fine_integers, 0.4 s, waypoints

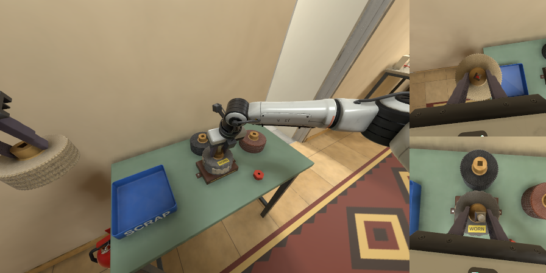R 547 -113 115, 32 8 -94, 24 -97 0, 45. L 428 384 323, 35 13 -93, 35 -94 0, 45. Base. Head -7 41. Camera 154 -10 554, 75 -9 -66, -12 -99 0
54730,-11343,11480,-30322,-3755,-5137,4516,42827,38355,32281,-29741,-5382,-5734,4503,0,0,0,-1162,7154

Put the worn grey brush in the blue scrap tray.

54736,-11404,26634,-30318,-3750,-5137,3517,42807,38339,32373,-29737,-5382,-5748,3503,-5,1,1,-1189,7150
